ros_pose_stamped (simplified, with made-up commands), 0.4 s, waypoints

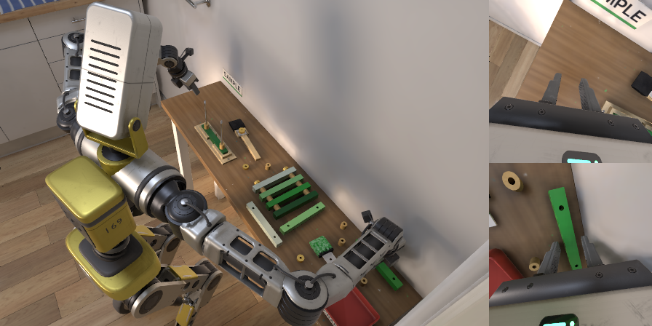R 411 -589 35, 28 -9 -96, 91 -30 29, 40. L 534 316 82, 43 -1 -91, -2 -100 0, 34. Base. Camera -201 -595 973, 50 43 -76, 67 -74 2
right_pose: {position: {x: 0.4106, y: -0.5891, z: 0.0348}, orientation: {x: 0.800, y: 0.581, z: 0.087, w: 0.121}}
right_gripper: {position: 0.0399}
left_pose: {position: {x: 0.5339, y: 0.3159, z: 0.0822}, orientation: {x: 0.976, y: -0.008, z: 0.218, w: 0.003}}
left_gripper: {position: 0.0342}
base: {forward: 0.0000, left: 0.0000, turn_left: 0.000}

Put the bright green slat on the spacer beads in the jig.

right_pose: {position: {x: 0.4098, y: -0.5883, z: 0.0227}, orientation: {x: 0.801, y: 0.581, z: 0.089, w: 0.119}}
right_gripper: {position: 0.0000}
left_pose: {position: {x: 0.5340, y: 0.3158, z: 0.0820}, orientation: {x: 0.976, y: -0.008, z: 0.218, w: 0.003}}
base: {forward: -0.0005, left: -0.0001, turn_left: 0.000}
